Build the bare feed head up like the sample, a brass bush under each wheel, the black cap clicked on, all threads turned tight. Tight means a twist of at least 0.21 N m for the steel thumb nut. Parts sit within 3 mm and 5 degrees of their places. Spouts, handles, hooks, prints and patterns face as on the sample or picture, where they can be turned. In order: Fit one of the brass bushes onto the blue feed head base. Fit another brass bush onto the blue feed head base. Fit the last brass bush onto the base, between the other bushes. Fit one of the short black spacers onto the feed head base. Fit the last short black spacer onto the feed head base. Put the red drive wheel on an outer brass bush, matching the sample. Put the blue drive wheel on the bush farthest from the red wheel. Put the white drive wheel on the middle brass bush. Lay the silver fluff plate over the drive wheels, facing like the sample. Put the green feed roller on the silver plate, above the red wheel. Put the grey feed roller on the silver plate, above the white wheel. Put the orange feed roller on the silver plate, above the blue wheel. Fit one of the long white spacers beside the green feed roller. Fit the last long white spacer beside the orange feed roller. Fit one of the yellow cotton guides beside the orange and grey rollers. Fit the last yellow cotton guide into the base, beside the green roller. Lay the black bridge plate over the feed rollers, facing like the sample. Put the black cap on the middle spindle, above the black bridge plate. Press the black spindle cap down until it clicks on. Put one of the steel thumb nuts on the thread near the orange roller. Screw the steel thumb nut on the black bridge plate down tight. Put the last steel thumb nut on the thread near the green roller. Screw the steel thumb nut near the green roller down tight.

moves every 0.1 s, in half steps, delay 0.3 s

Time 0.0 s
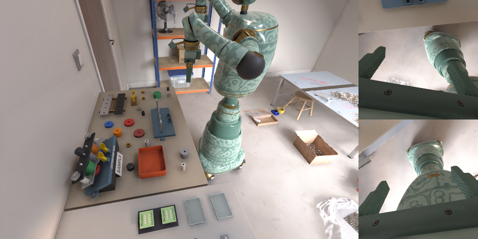C539 R526570524500600500512500599110e537509596 L510593442500600500512500599110e558559393

hold
B501502502
B503509508
L500500498 B505518515
B508527523
R500500492 B510535530
B512542537
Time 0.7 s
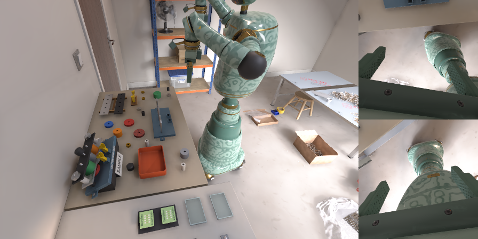C539 R525570520500600499510501599110e534509591 L510593437500600499510501600110e560559388

B513548541
B514552545
B515556548
B515558550
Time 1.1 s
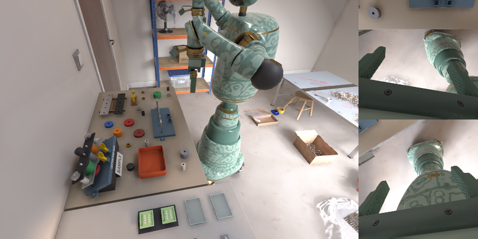C539 R519570496500600499500501600110e521509568 L513593411500600499499501600110e568559368

B515558550
B515556548
B515553546
B513549542
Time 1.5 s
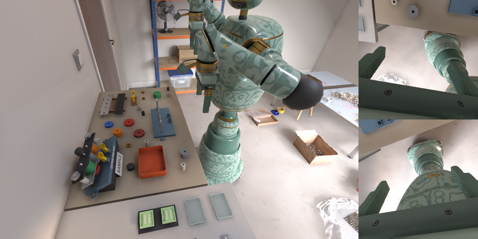C539 R516570460500600500485500599110e507509532 L522593376500600500485500599110e582559342

B512544538
B510537532
B508529525
B506520517
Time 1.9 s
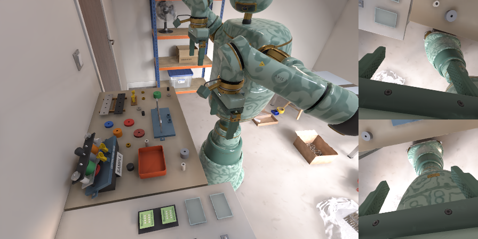C539 R517570430500600500473500596110e499509500 L534593347500600500472500596110e598559321

B504511510
hold
hold
hold
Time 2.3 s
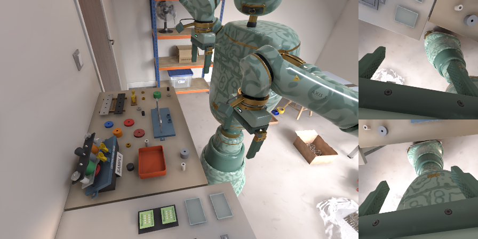C539 R519570416500600500467500594110e497509486 L541593334500600500467500594110e606559313

hold
hold
L500500500
hold
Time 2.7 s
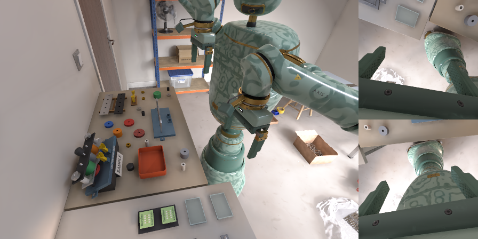C539 R519570417500600500467500594110e496509486 L541593335500600500467500594110e606559313

hold
hold
hold
R500502500 L500502500
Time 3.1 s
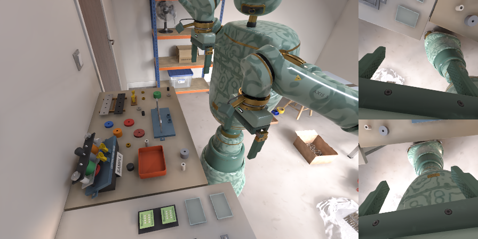C539 R519570417500600500467500594110e496509486 L540593335500600500467500594110e606559313

R500514502e502508500 L500514502e498518500
R500532502e502522500 L500532502e495538497
R498546500e498536498 L498546500e497550497
R498554498e493542494 L498554498e498552498
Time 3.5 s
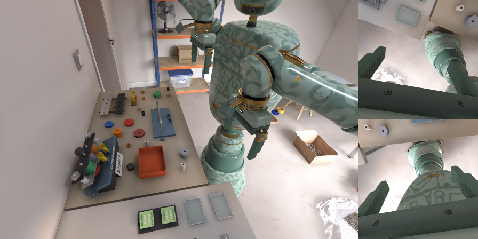C539 R519571417500600500467500594110e497510486 L540594335500600500467500594110e606560313

R500552500e491544496 L500554500e500550498
R502546500500500498500e489544496 L502546500e498546498
R502538500e490542498 L502538502e498542498
R502538502500500500500e490540498 L500538502e498540500
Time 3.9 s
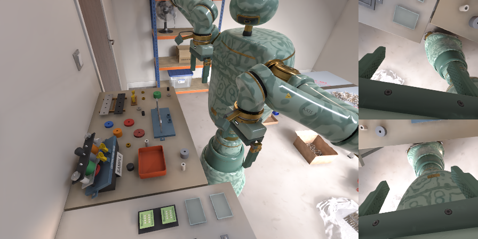C539 R518583416500600500467500594110e495519485 L540606335500600500467501594110e605571312

R502536502e490538498 L500538500e498538500
R502526500e496532499 L502526500e498536500
Re502520500 Le500518500
R502498500500500502500
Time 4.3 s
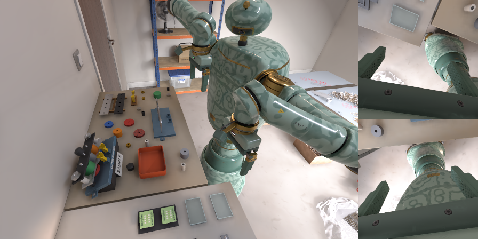C539 R518591417501600500467500594110e493527484 L540614335500600499467501594110e605580312

hold
L502498502
hold
R496506499500500500494 L500500500
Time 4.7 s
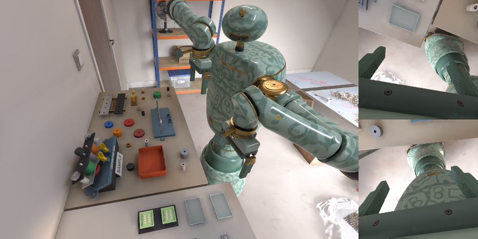C539 R519592417500600500467500594110e494529484 L540615335500600499467501594110e605582312

R481516494
R462530488500498502488
R439546479499496504500
R422558473497496505488
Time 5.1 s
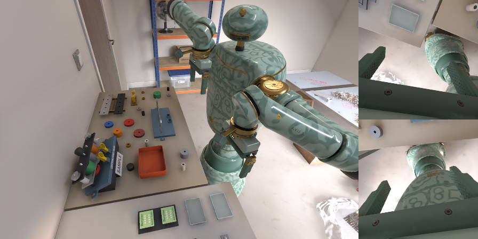C539 R517594416500600500467500594104e492530484 L541615335500600499467501594110e605582312

R416562472497496505500
R416562474498496508489
R416564472498496508500
R416564470496496507489
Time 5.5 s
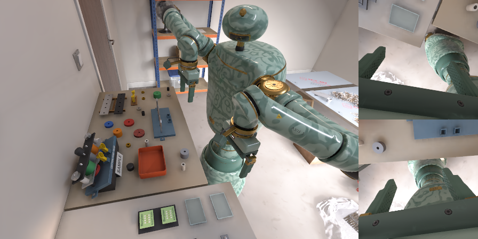C539 R502605410497600498465500594082e485539481 L540615335500600499467501594110e605582312

R416562472496496507500
R416562472496496507489
R416562472496496507500
R416562470496496507495
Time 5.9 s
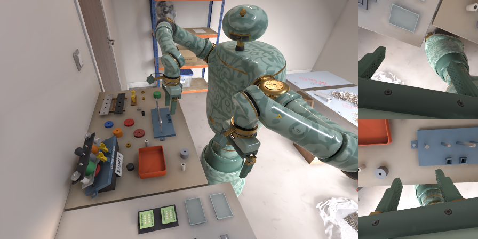C539 R484618404492600497462500592060e479551477 L540615335500600499467501594110e605582312

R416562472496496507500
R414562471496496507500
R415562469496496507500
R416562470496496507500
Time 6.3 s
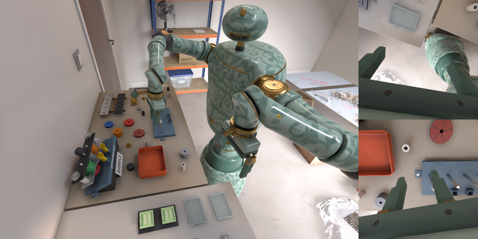C539 R466632398489599495459500591044e475565472 L540615335500600499467501594110e605582312

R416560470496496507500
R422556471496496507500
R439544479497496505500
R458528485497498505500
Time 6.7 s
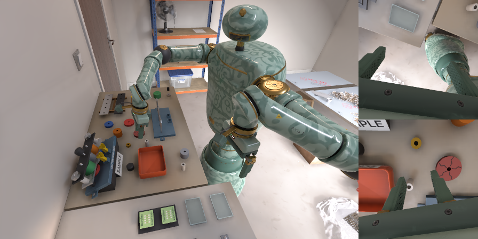C539 R448645391485599493457500590044e476580464 L540615335500600499467501594110e605582312

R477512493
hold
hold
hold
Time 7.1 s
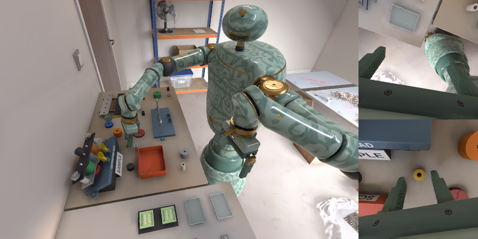C539 R438653388482598491455500589044e481588456 L540616335500600499467501594110e605582312

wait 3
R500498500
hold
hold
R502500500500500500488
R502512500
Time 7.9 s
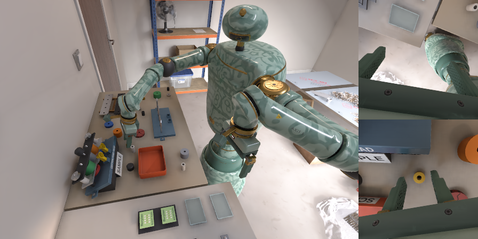C539 R438652388482598491455500589044e481588457 L540616335500600499467501594110e605582312

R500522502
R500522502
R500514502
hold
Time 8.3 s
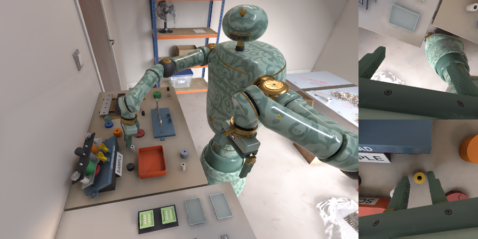C539 R438655388482598491455500589032e481590456 L540616335500600499467501594110e605582312

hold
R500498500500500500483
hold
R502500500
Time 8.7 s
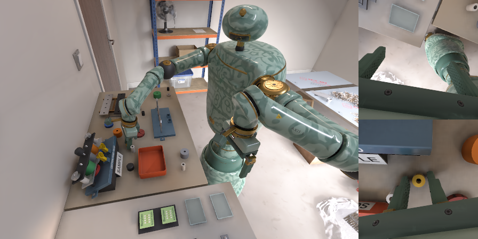C539 R438657388482598491455500589032e481591456 L540615335500600499467501594110e605582312

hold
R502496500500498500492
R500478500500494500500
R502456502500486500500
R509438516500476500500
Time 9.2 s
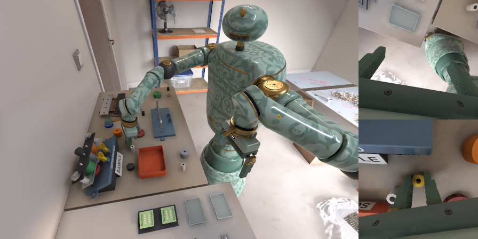C539 R438657388482598491455500589021e481591456 L540616335500600499467501594110e605582312

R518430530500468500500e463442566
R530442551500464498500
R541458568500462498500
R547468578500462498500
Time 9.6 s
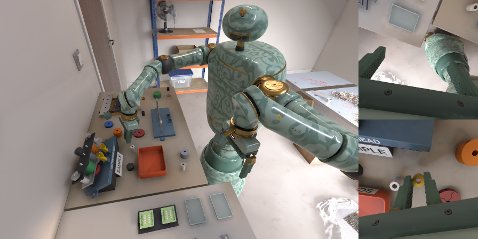C539 R440645391483598488441500581021e476583464 L540616335500600500467501594110e605582312

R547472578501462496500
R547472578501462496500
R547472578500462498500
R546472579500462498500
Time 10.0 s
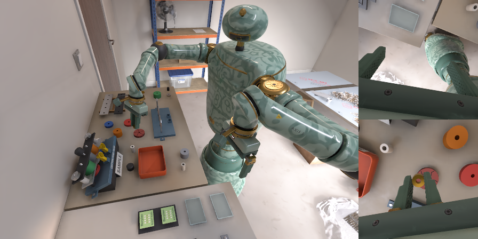C539 R448637406487598483421500561021e469575486 L540615335500600500467501594110e605582312

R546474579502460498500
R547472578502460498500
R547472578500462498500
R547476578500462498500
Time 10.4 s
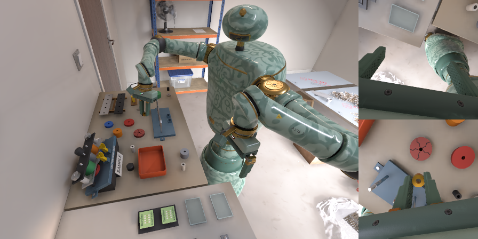C539 R458631422492598480407500536021e468573506 L540615335500600500467501594110e605582312

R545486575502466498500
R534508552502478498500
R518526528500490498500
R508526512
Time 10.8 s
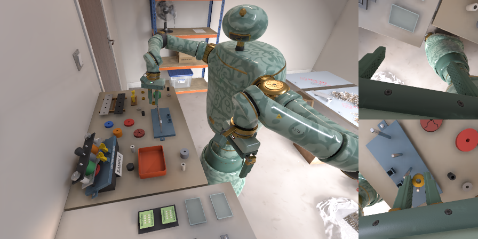C539 R467627439497598479401499510021e471572523 L540615335500600500467501594110e605582312

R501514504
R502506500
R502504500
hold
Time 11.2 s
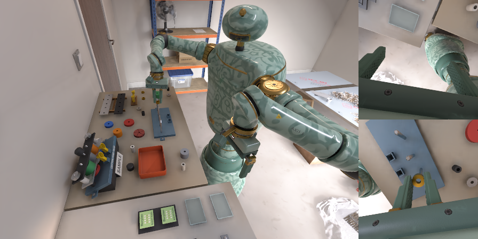C539 R470631442499598479400500506021e471575527 L540616335500600499467501594110e605582312

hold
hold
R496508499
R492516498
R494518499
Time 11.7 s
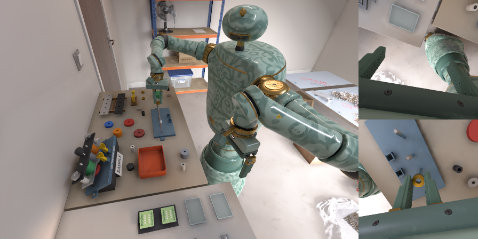C539 R470632442499598479400500506021e471576527 L540615335500600499467501594110e605582312

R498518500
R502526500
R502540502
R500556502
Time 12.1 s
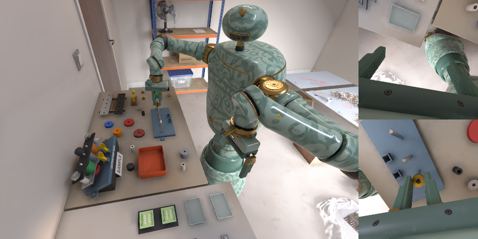C539 R469634442499598479400500506021e471578526 L541615335500600499467501594110e605582312

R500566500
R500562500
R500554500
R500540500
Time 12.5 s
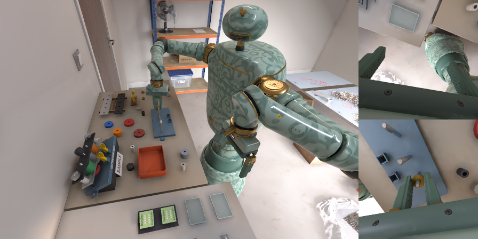C539 R469645442499598479400500506021e470584526 L540616335500600499467501594110e605582312

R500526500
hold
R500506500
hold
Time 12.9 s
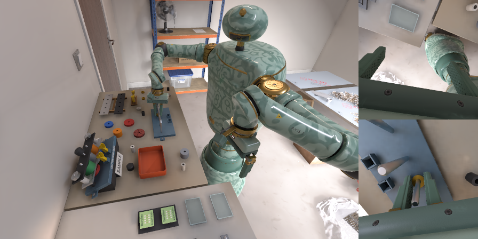C539 R469654442499598479400500506021e470589526 L540615335500600499467501594110e605582312

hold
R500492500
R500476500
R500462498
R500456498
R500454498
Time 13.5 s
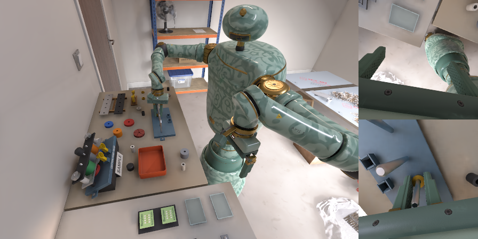C539 R469653442499598479400500506021e470588526 L540616335500600499467501594110e605582312

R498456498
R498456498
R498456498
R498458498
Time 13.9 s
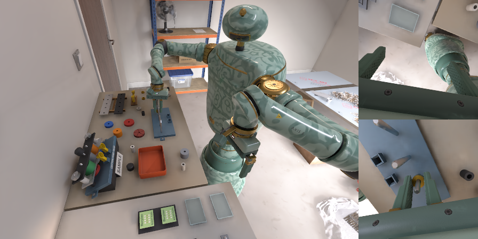C539 R469644442499598479400500506021e470583526 L540615335500600499467501594110e605582312

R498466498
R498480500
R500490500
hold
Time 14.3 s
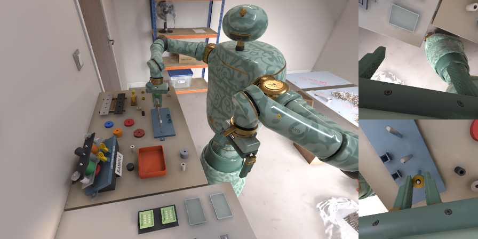C539 R469636442499598479400500506021e471578526 L540615335500600499467501594110e605582312

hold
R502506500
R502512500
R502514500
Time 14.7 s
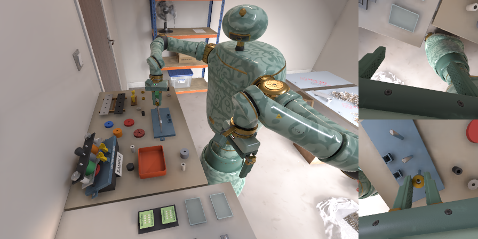C539 R469634442499598479400500506021e471577526 L540615335500600499467501594110e605582312

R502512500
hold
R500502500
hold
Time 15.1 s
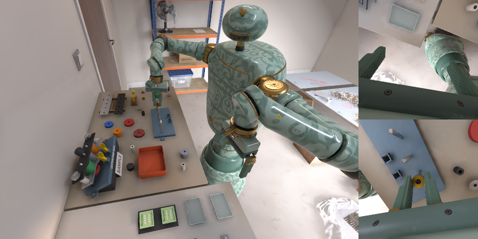C539 R469636442499598479400500506021e471579526 L540615335500600499467501594110e605582312

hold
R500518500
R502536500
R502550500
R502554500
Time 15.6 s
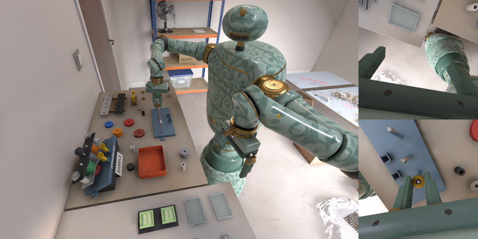C539 R469637442499598479400500506021e471580526 L540615335500600499467501594110e605582312

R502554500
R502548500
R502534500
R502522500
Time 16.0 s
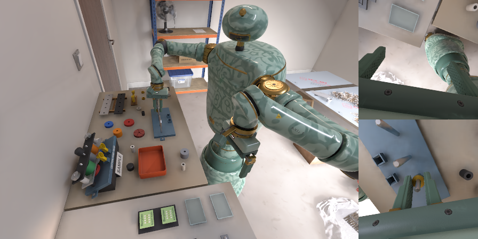C539 R469648442499598479400500506021e470587526 L540615335500600499467501594110e605582312

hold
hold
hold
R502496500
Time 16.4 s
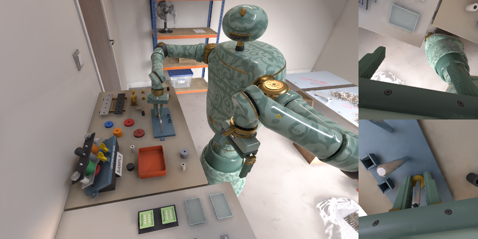C539 R469654442499598479400500506021e470589526 L541615335500600499467501594110e605582312

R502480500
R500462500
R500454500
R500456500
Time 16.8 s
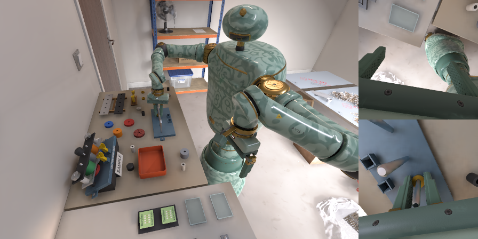C539 R469653442499598479400500506021e470589526 L540616335500600499467501594110e605582312

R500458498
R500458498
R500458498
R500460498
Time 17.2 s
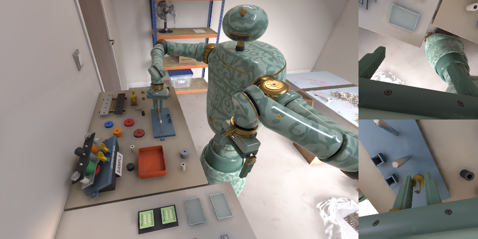C539 R469644442499598479400500506021e470583526 L540615335500600499467501594110e605582312

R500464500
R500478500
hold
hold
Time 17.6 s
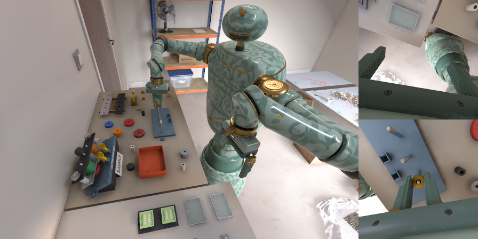C539 R469636442499598479400500506021e471578526 L540615335500600499467501594110e605582312

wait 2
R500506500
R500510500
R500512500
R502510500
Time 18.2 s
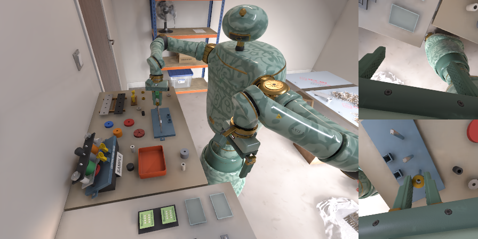C539 R469634442499598479400500506021e471578526 L540615335500600499467501594110e605582312

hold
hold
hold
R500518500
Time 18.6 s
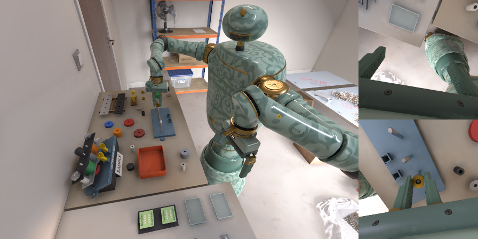C539 R469637442499598479400500506021e471579526 L540615335500600499467501594110e605582312

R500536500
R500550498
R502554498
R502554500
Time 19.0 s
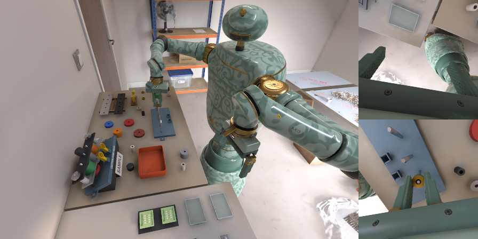C539 R469639442499598479400500506021e470582526 L541615335500600499467501594110e605582312

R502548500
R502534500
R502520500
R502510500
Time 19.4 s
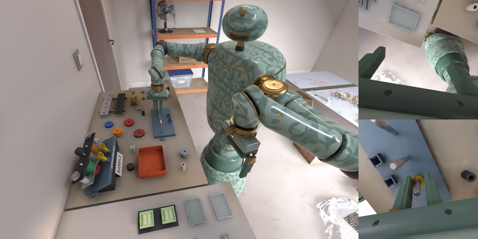C539 R469651442499598479400500506021e470589526 L540615335500600499467501594110e605582312

hold
hold
R500494500
R500478500
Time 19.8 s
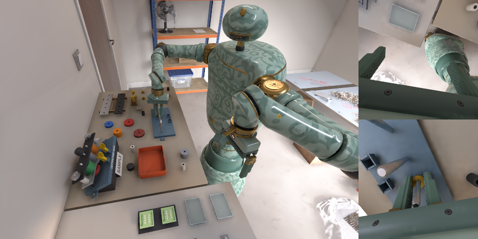C539 R469654442499598479400500506021e470590526 L541615335500600499467501594110e605582312

R500462500
R502456500
R500456498
R500456498
R500458500
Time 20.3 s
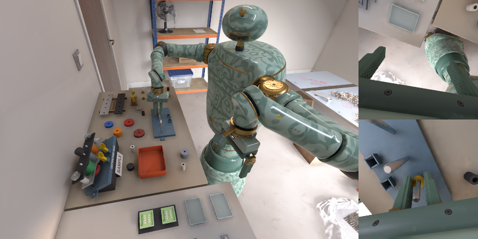C539 R469649442499598479400500506021e470586526 L540615335500600499467501594110e605582312

R500458498
R500460500
R500466498
R500480500
